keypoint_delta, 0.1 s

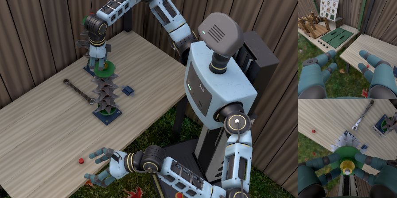R -154 1073 1006, 0 100 0, 10 0 99, 28, tips 19 -22 109, 19 22 109, -19 22 109, -19 -22 109. L -127 1030 499, -86 50 9, 10 0 99, 54, tips 19 35 131, 19 -35 131, -19 -35 131, -19 35 131. Base. Camera 1429, 4 79 61, 100 -5 0

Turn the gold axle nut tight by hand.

R502499490528501500473501500t500500500i500499501m500500500r500500500 L500500500500500495501500504i500500500m500500500r500500500 B500500500
